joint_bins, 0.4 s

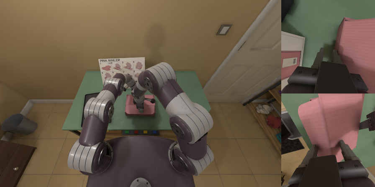R joints -33 30 30 96 -25 22 -33, 405 -7 889, 13 -10 -99, 99 -2 13, 76. L joints -9 69 23 42 40 44 -109, 590 -1 813, 6 -47 -88, -100 -1 -5, 30. Torso joints 738. Base. Head 0 54. Camera 15 0 1604, 58 0 -81, 0 -100 0

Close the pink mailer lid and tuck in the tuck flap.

128 126 150 112 79 118 177 206 128 127 129 129 130 127 125 82 128 128 128 128 128 128
